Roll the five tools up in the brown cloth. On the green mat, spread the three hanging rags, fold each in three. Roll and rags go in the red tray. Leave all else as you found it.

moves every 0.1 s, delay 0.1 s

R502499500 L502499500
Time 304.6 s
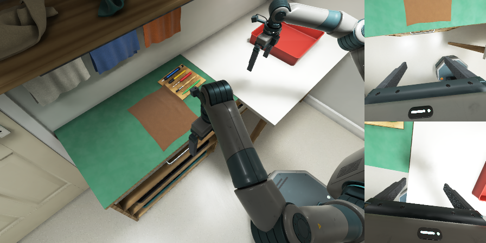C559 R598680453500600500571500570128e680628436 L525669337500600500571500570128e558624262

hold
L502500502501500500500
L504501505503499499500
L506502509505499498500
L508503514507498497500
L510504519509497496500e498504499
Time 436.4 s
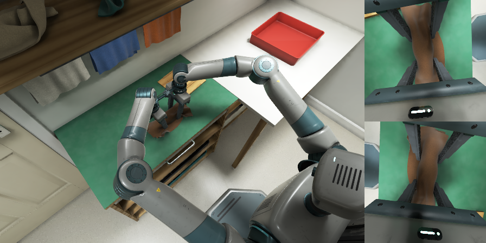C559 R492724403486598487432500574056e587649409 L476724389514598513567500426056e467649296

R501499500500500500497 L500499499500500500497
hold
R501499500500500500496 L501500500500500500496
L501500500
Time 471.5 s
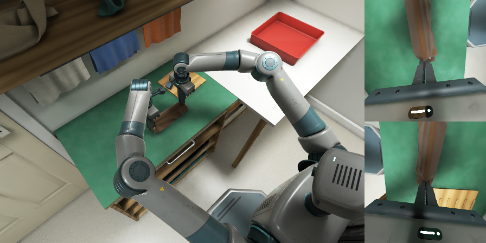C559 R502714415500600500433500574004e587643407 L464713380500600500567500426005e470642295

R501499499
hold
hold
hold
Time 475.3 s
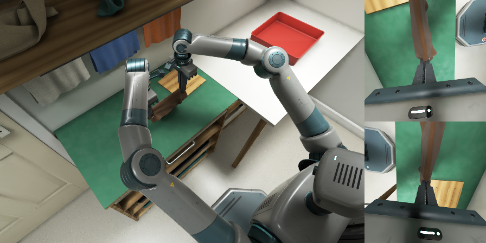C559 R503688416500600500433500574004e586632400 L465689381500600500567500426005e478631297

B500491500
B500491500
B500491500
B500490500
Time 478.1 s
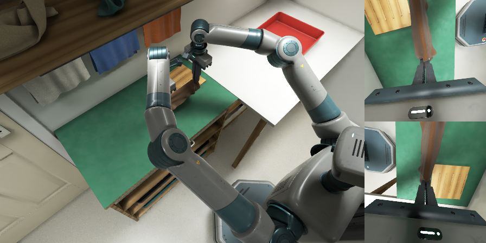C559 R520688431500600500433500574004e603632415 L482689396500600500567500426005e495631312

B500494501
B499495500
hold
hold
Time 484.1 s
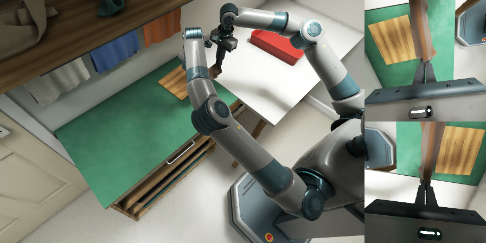C559 R550688458500600500432500573004e634632443 L513689423500600500568500427005e526631339

hold
B500499500
B500497500
B500496500
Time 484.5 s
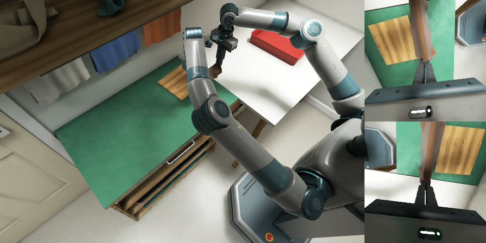C559 R551688458500600500432500573004e634632444 L513689424500600500568500427005e527631340

B500494500
B500493500
B500492501
B500491501
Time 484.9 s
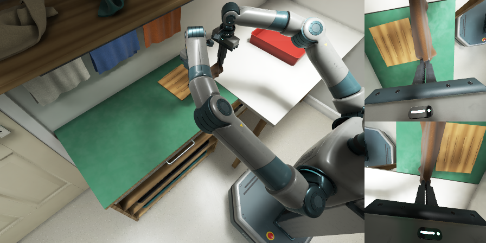C559 R553688460500600500432500573004e636632445 L515689426500600500568500427005e529631341

B500490500
B500490500
B500490500
B499490500
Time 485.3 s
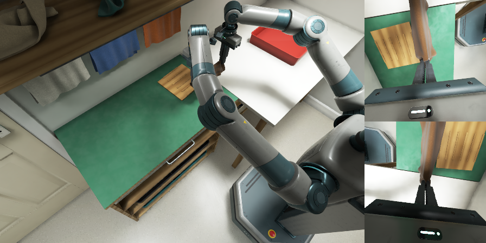C559 R556688463500600500432500573004e639632448 L518689428500600500568500427005e532631344

B499491500
B500492500
B500492500
B500493501
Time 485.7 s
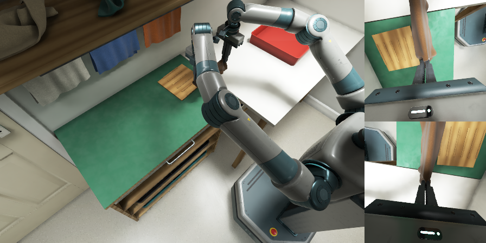C559 R559687466500600500432500573004e642632451 L521689431500600500568500427005e535631347

B500495501
B500496500
hold
hold
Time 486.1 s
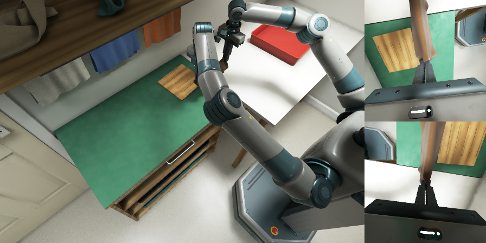C559 R560688467500600500432500573004e643632452 L523689432500600500568500427005e536631348

B500499500
B500497500
B500496500
B500494500
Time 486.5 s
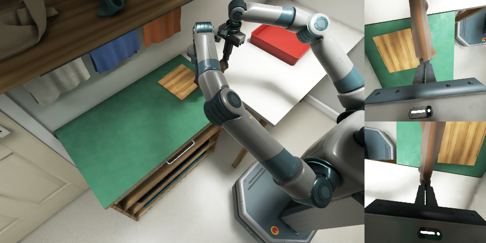C559 R561688467500600500432500573004e644632453 L523689433500600500568500427005e537631349

B500493500
B500492500
B500491500
B500490501
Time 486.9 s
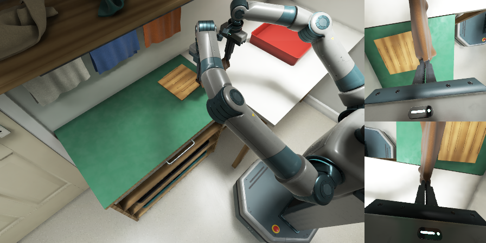C559 R563688470500600500432500573004e646632455 L525689435500600500568500427005e539631351

B500490501
B500490500
B500490500
B500491500
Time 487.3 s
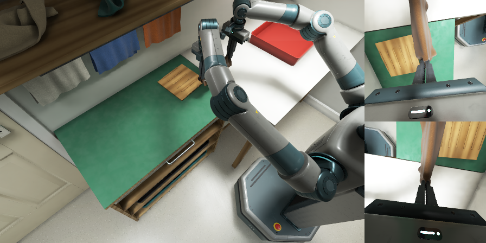C559 R566688473500600500432500573004e649632458 L529689438500600500568500427005e542631354

B500491500
B500492500
B500494500
B500495500
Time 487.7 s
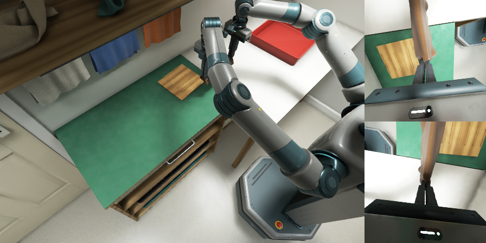C559 R569688475500600500432500573004e652632461 L531689440500600499568500427005e545631356

B499496500
hold
hold
B500499500
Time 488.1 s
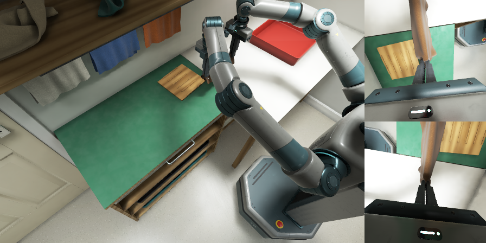C559 R570688476500600500432500573004e653632461 L533689441500600500568500427005e547631357

B500497501
B500495501
B500494500
B500493500
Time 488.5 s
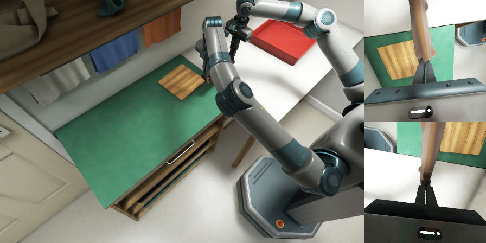C559 R571688477500600500432500573004e654632462 L533689442500600500568500427005e547631358

B500492500
B500491500
B500490500
B500490500
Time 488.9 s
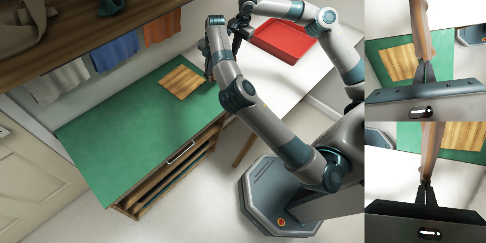C559 R573688479500600500432500573004e657632465 L536689444500600500568500427005e550631360

B500490500
B500490501
B500490501
B500491500
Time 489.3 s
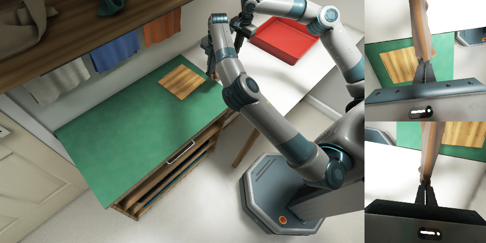C559 R576688482500600500431500573004e660632468 L539689447500600500568500427005e553631363

B500493500
B500494500
B500495500
B500496500
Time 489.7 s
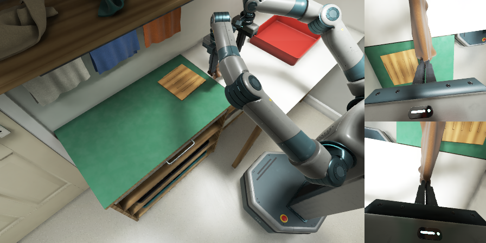C559 R579688484500600500431500573004e662632470 L541689449500600500568500427005e556631365

hold
hold
hold
R500499498 B500499500
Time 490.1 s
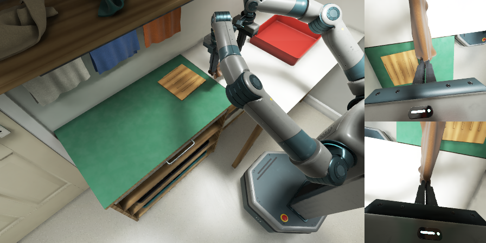C559 R579688485500600500431500573004e663632471 L542689450500600500568500427005e556631366

hold
B500498500
B500497500
B500496500
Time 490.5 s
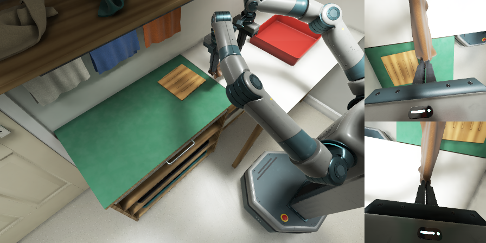C559 R580688485500600500431500573004e663632471 L542689450500600500568500427005e557631366

B500496500
B500496500
B500496501
B500495501
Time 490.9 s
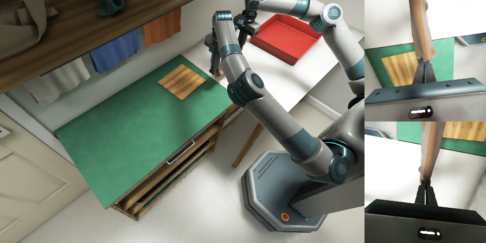C559 R581688486500600500431500573004e664632472 L544689451500600500568500427005e558631368

B500494500
B500494500
B500493500
B500493500
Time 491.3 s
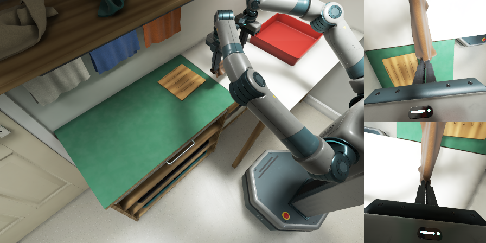C559 R583688488500600500431500573004e666632474 L545689453500600500569500427005e560631369

B499492500
B499492500
B500491500
B500491500
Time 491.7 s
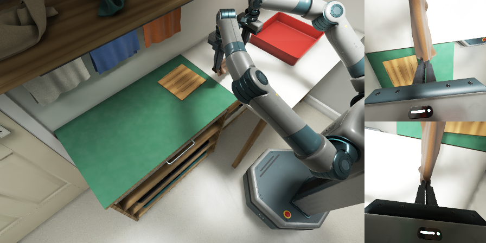C559 R586687490500600500431500573004e669632476 L548689455500600500569500427005e562631371

B500491501
B500490500
B500489500
B500489501
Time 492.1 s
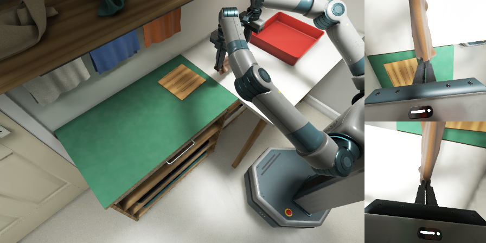C559 R588688493500600500431500573004e672632479 L551689458500600500569500427005e565631374

B500489501
B500489500
B500488500
B500487500
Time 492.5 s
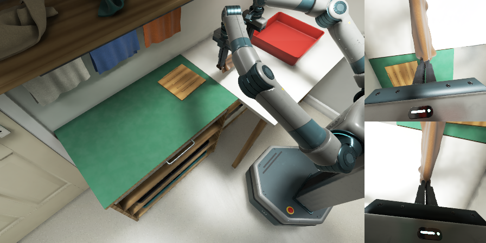C559 R592688496500600500431500573004e675632482 L555689461500600500569500427005e569631377

B500487500
B500487500
B499487501
B499486501
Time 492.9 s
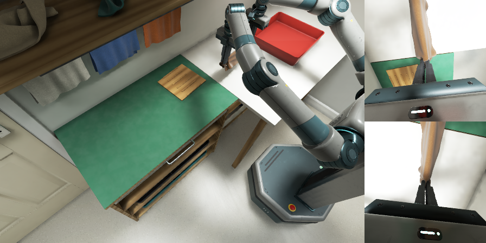C559 R596688500500600500431500573004e679632486 L559689465500600500569500427005e573631381

B500486500
B500486500
B500485500
B500485501
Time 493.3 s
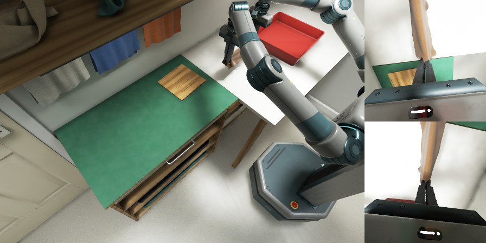C559 R600688504500600500431500572004e683632490 L563689469500600500569500427005e577631385

B500485501
B500484500
B500484500
B499484500
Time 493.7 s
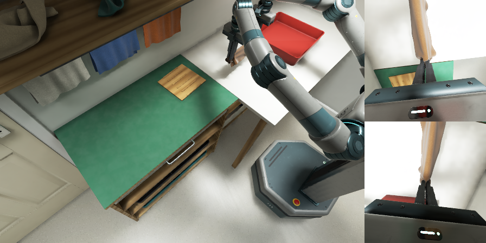C559 R605687509500600500431500572004e688632495 L568689474500600500569500428005e582631390

B499484500
B500483501
B500483501
B500483500
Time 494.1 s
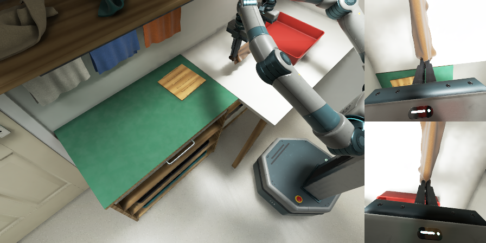C559 R610687514500600500431500572004e693632500 L573689478500600500569500428005e588631394

B500483500
B500483501
B500483501
B499483500
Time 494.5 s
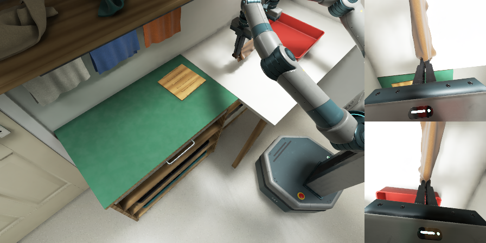C559 R616688519500600500431500572004e699632505 L579689483500600500569500428005e593631399

B499483500
B500482500
B500482501
B500482501
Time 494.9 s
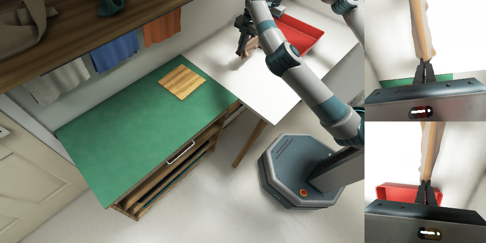C559 R621687524500600500431500572004e704632510 L584689488500600500569500428005e599631404

B500482500
B500483500
B499483501
B499482501
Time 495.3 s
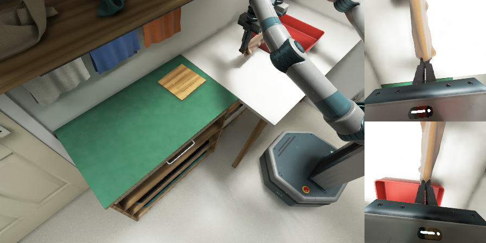C559 R627688529500600500431500572004e710632515 L590689494500600499569500428005e604631410

B500482500
B500482500
B500483501
B500483501
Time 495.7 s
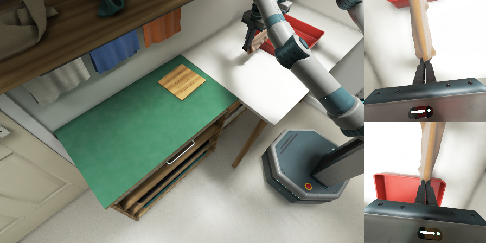C559 R632688534500600500430500572004e715632521 L595689499500600499569500428005e610631415

B500483500
B500482500
B500483500
B500483501
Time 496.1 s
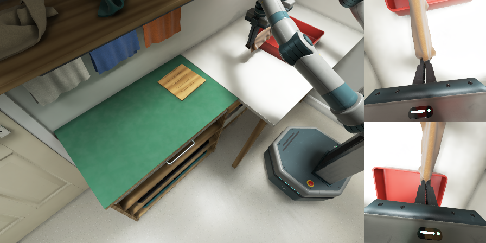C559 R638687540500600500430500572004e721632526 L601689504500600500570500428005e616631420

B499483501
B499483501
B500484500
B500484500
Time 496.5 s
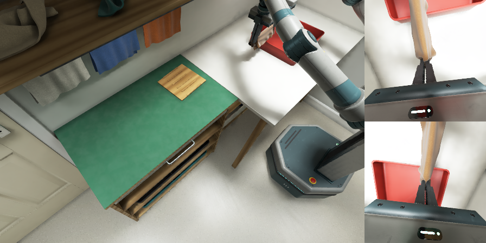C559 R643687544500600500430500572004e726632531 L606689509500600500570500428005e621631425

B500484500
B500484500
B500485501
B500485501
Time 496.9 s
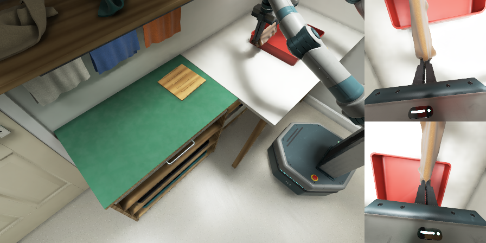C559 R648688549500600500430500572004e731632536 L611689514500600500570500428005e626631430

B500485500
B499485500
B499486500
B500486501
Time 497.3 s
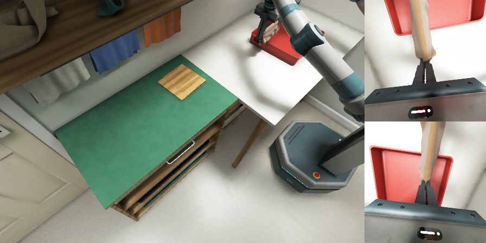C559 R652688554500600500430500571004e736632540 L616689518500600499570500428005e631631434

B500486501
B500486500
B500487500
B500488500
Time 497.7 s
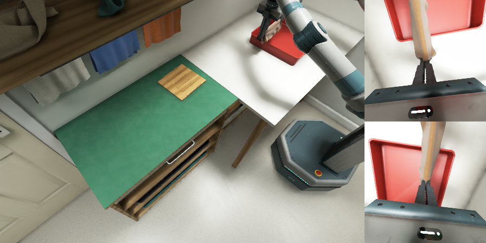C559 R657688558500600500430500571004e740632545 L620689522500600500570500428005e635631438

B500488500
B500488501
B500488501
B500489500
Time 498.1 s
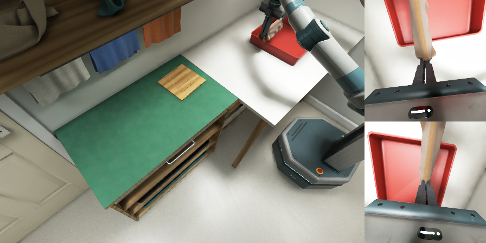C559 R660688561500600500430500571004e743632548 L623689525500600500570500429005e639631442

B500490500
B500490500
B500490500
B499490500
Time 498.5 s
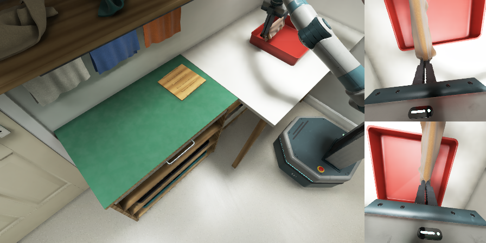C559 R663688564500600500430500571004e747632552 L627689528500600500570500429005e643631445

B499491500
B500492501
B500492501
B500493500
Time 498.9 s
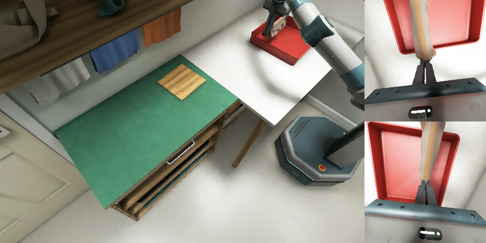C559 R666687567500600500430500571004e750632554 L630689531500600500570500429005e646631447

B500493500
B500493500
B500494500
B500495500
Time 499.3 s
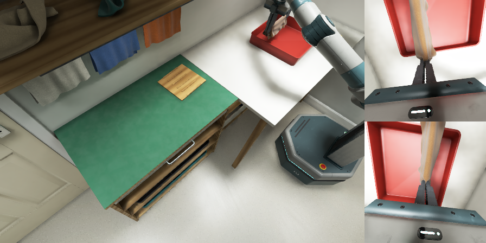C559 R668688569500600500430500571004e752632557 L632689533500600500570500429005e648631449

B500495500
B500496500
B500496500
B500496500
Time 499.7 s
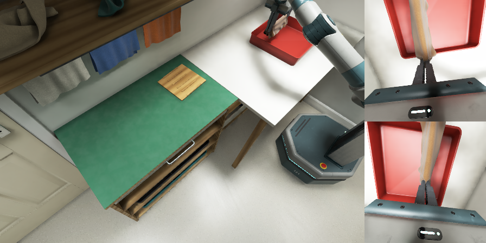C559 R670688570500600500430500571004e753632558 L633689534500600500570500429005e649631451

hold
B500498500
hold
B500498500
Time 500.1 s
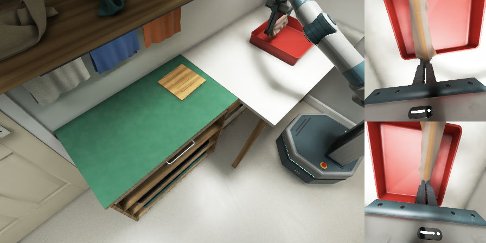C559 R670688571500600500430500571004e754632559 L634689535500600500570500429005e650631452

hold
hold
hold
hold
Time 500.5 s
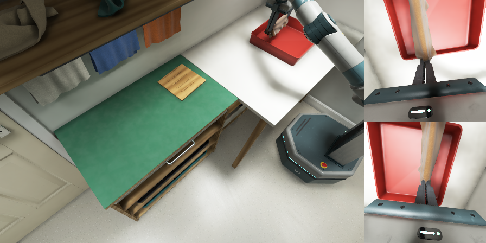C559 R671688572500600500430500571004e755632559 L634689536500600500570500429005e651631452

hold
R503500505 L505500506
R506501512 L508501513
R510503522 L512503523
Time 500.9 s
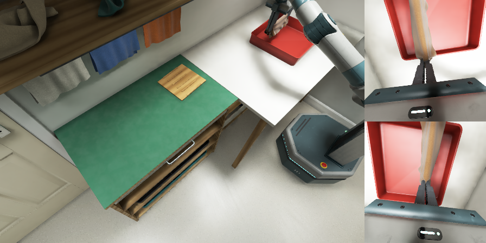C559 R671688572500600500430500571004e755632559 L635689536500600500570500429005e651631453

R514504529 L515504531
R516505533 L517504535
R515505534 L517506536
R511508532e500511507 L513508533
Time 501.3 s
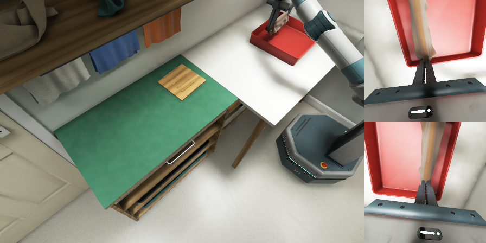C559 R675689582500600500430500571004e758634563 L639691547500600499570499429005e656634462

R505512528 L508513529
R499516522 L501516523
R495519517 L496519518
R493519512 L494520514
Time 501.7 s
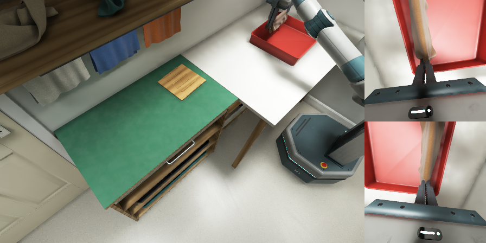C559 R677694592500600500430500571004e758638565 L641695556500600499570499429005e663640474

R493520508 L495520511
R495518505 L497519507
R497517503 L499517504
R498516500 L500516501e501510505
